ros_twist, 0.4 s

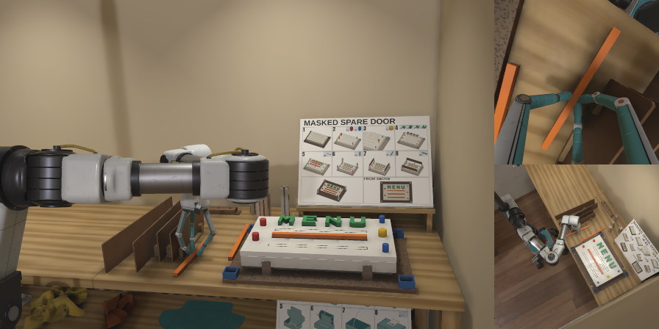R 455 -329 16, 1 12 -99, 9 99 12, 7, tips 0 -16 198, 4 6 197, -5 6 196. Base. Camera -784 -809 609, 94 23 -25, 22 -97 -6

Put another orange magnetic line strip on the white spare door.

twist: {linear: {x: 0.007, y: -0.048, z: 0.166}, angular: {x: -0.02, y: 0.00, z: -0.18}}
gripper: {position: 0.012}
thumb: {thumb_x: 0.000, thumb_y: 0.004, thumb_z: -0.001}
index: {index_x: 0.005, index_y: -0.004, index_z: 0.003}
middle: {middle_x: -0.005, middle_y: -0.002, middle_z: 0.003}
cmd_vel: {linear: {x: 0.000, y: 0.000}, angular: {z: 0.000}}
